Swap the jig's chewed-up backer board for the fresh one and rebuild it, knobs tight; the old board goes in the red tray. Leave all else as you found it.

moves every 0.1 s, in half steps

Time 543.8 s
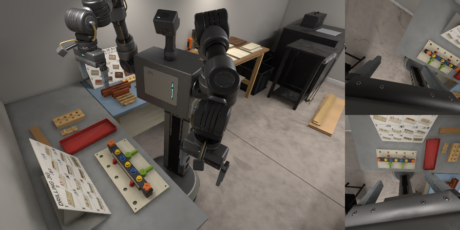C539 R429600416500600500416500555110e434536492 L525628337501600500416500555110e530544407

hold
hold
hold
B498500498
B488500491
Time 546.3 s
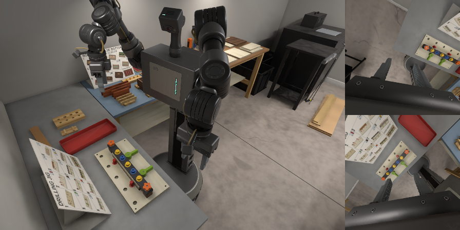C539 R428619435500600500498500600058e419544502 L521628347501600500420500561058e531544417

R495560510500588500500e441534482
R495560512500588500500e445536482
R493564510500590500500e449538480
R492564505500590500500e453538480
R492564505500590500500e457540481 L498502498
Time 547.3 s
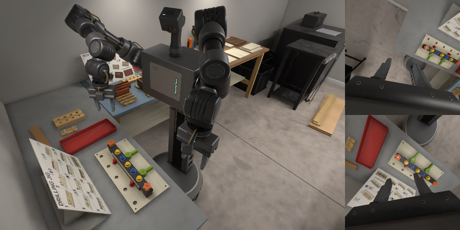C539 R425654439500600500600500490058e395565491 L521628347501600500420500561058e531544417

R491562507500590500500
R491564507500590500500e473544482
R493564508500590500500e477542482
R493562508500590500500e477544482
R493562508500590502500e477548482
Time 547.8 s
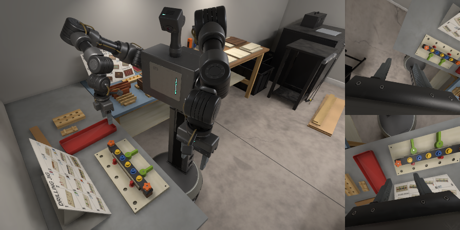C539 R423671440500600500559500419058e387578486 L521628347501600500420500561058e531544417

R493562508500590502500e479548484
R493564508498590500500e481550487
R491564507498590500500e481550487
R491564507500590500500e481552487
R493562508500590500500e483554487
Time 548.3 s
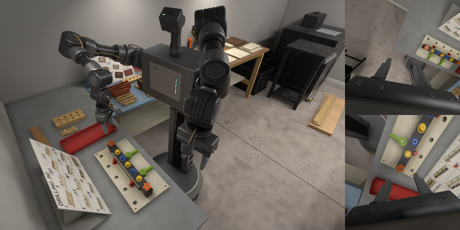C539 R421688442500600500479500402058e382592482 L521628347501600500420500561058e531544417

R493562508500588500500e485554489
R494554506500578500500e489546491
R496544506500562500500
R498524504500536500500
hold
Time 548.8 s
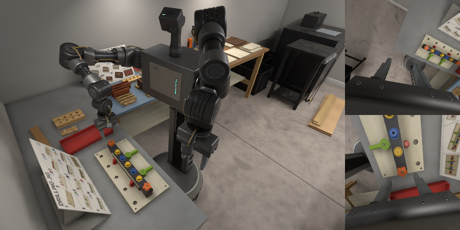C539 R419701444500600500425500434058e379603480 L521628347501600500420500561058e531544417

hold
hold
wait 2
L502500500
L508504501500500498500
L514506501502498494500
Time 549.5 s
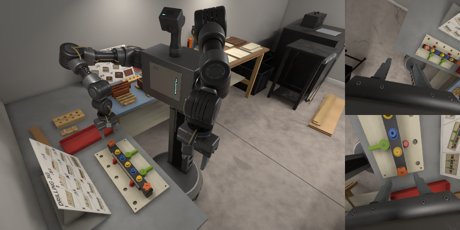C539 R419701444500600500425500434058e379603480 L522628347501600500420501561058e531544416

L522510502505498490500
L530512502505498486500
L538516503505498484500
L546516505507496483500
L554516508510496479500
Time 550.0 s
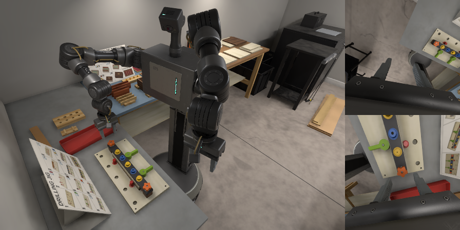C539 R419701444500600500425500434058e379603480 L531632347513599506419508559058e526547414

L559512511512494477500
L563510513514494473500
L565508517514494471500
L569502521516492469500
L570494527518490469500
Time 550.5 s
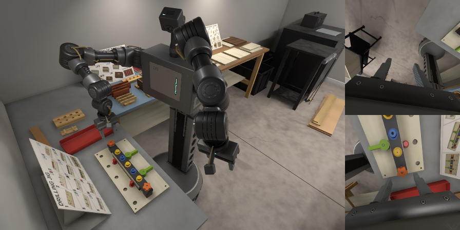C539 R419701444500600500425500434058e379603480 L548634351536591519419520556058e516554410

L570486531519490467500
L566480535519488465500
L559472539521486465500
L551464540521484465500
L541458541521484465500
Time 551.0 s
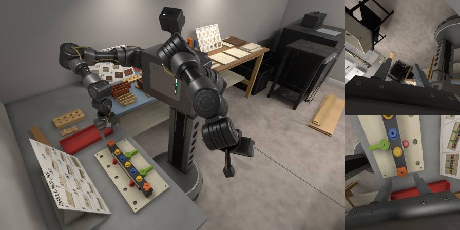C539 R419701444500600500425500434058e379603480 L565628361558571540421535551058e503566406

L531456540521484465500
L521456540519482467500
L511460535517482467500
L506464529514484469500
L500468522512486469500
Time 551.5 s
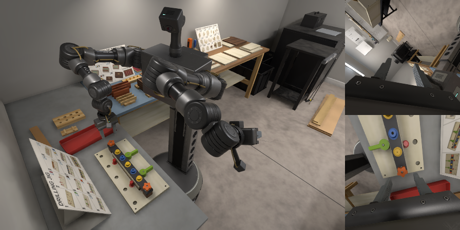C539 R419701444500600500425500434058e379603480 L570617371567544560426550545058e491584402

L497474516512488469500
L493480510510492469500
L492482505510494469500
L490484501513494467500
L486488499513496467500
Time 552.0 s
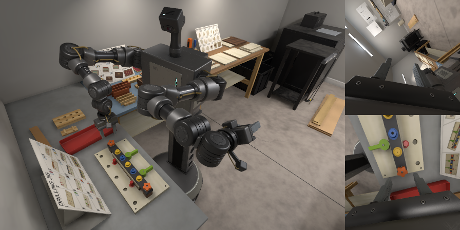C539 R419701444500600500425500434058e379603480 L568611373571518568440565546058e484609398

L480490496513498465500
L472492496513500465500
L466494493513502463500e504612498
L467496491515504465500
L477496490517506467500
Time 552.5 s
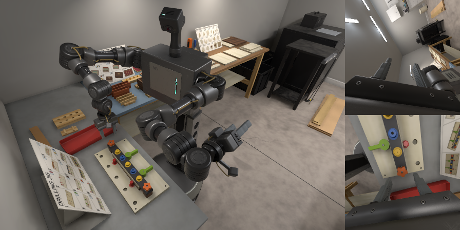C539 R419701444500600500425500434058e379603480 L561609372572486568464576554058e483639397

L495492484522508472500
L518482471532512474500
L537460459544512477500e577622484
L542434451556508478500e594610481
L528414450562502475500e602594478
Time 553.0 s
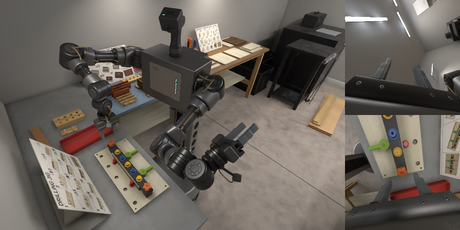C539 R419701444500600500425500434058e379603480 L565600363571450549486558580058e500670394

L502400450565494467500e610580478
L466388449568486455500e616570481
L417384452567476441500e626556479
L361392459560468424500
L313416474545468415500e638520472
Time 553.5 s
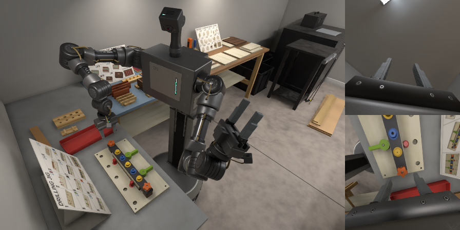C539 R419701444500600500425500434058e379603480 L550572350531406514484510598058e531686388

L288448494527478412500e631496468
L288486512512490417500e617476467
L300518523506498422500e607462466
L318552522504500424500e599454467
L334586518506500426500e598450471
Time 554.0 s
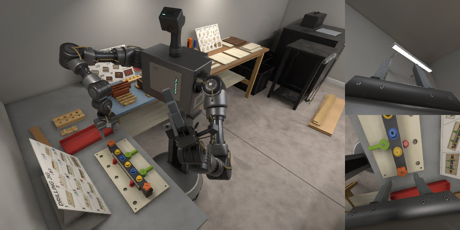C539 R419701444500600500425500434058e379603480 L495571352458409502481511598058e560680380

L353620509508496426500e598444477
L382648499508492426500e595442485
L411676489510488425500e595440491
L444694478510484427500e592438497
L480712470512480427500e588434503
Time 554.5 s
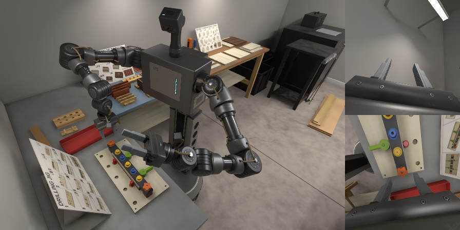C539 R419701444500600500425500434058e379603480 L466615351411456490482514597058e585666377

L519722465511478429500e589436511
L555724464511476431500e585436516
L589722467511474431500e581436522
L616710477511476435500e574438526
L629690492509480438500e564444527
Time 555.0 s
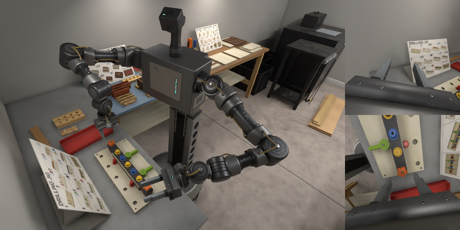C539 R419701444500600500425500434058e379603480 L483674342407519467471519594058e607650382

L621662513506490442500e548448522
L587628543502510450500e529460512
L535586571497532462500e504476498
L483546589494550475500e485488485
L453514595491560487500e466494473
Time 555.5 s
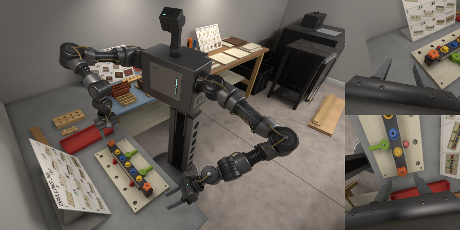C539 R419701444500600500425500434058e379603480 L500704356418553480496530595058e613641384

L441498596490562493500e456492467
L443490592490562493500e447488462
L449490588493560491500e439484459
L456496581497554488500e429478457
L461502571499546482500e419474456
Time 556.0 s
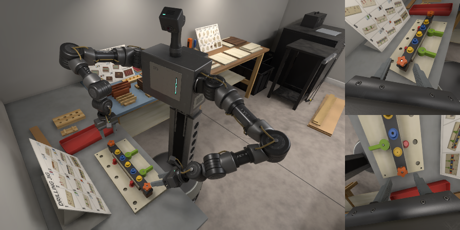C539 R419701444500600500425500434058e379603479 L487704380423560520548534581058e599637374

L468508556500538476500e409472457
L475514540500530470500e407470463
L480514527498520468500e408462469
L483514515494512467500e410458475
L488512505492508467500
